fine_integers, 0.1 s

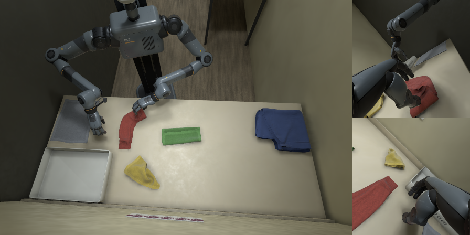R 522 -341 128, 0 1 -100, 100 -8 0, 49, tips 16 14 123, 27 80 125, 6 80 125, -16 80 121. L 422 -109 72, 12 -49 -86, -21 84 -50, 54, tips 16 -12 124, 27 -81 125, 6 -82 125, -16 -82 121. Base. Camera 1009 54 1196, -38 5 -92, 22 97 -4
52187,-34123,12800,-23067,-21220,-63,4934,1624,1398,12335,2652,7957,12481,560,8009,12456,-1554,7998,12116,42202,-10943,7196,-3601,29518,-7986,5377,1633,-1151,12382,2670,-8141,12476,560,-8214,12457,-1570,-8171,12095,0,0,0

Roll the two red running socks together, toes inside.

52184,-34104,12808,-23068,-21221,-62,4971,1634,1436,12335,2640,7933,12483,560,7983,12455,-1545,7996,12119,42155,-10859,6876,-3749,29549,-7870,5257,1633,-1251,12382,2670,-8041,12476,560,-8114,12457,-1570,-8071,12095,0,0,2
